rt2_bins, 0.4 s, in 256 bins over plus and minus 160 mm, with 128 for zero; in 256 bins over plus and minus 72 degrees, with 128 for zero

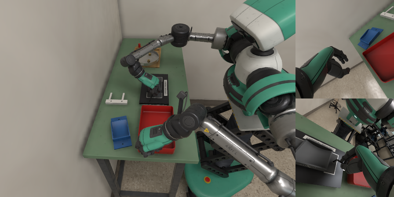R 477 -42 74, -6 -1 -100, -98 18 5, 0, tips 15 39 124, 24 54 126, 6 53 125, -10 43 56, -22 41 51. L 464 332 168, 0 0 -100, -100 1 0, 21, tips 15 -29 124, 24 -65 125, 6 -64 125, -10 -40 66, -22 -39 60. Base. Camera 448 622 695, 6 -70 -71, -100 -7 -2

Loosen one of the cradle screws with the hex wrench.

0 128 128 134 128 128 126 255 128 128 128 128 128 128 128 128 128 128 128 128 128 128 128 128 128 128 128 128 128 200 128 128 128 128 128 128 128 128 128 128 128 128 128 128 128 128 128 128
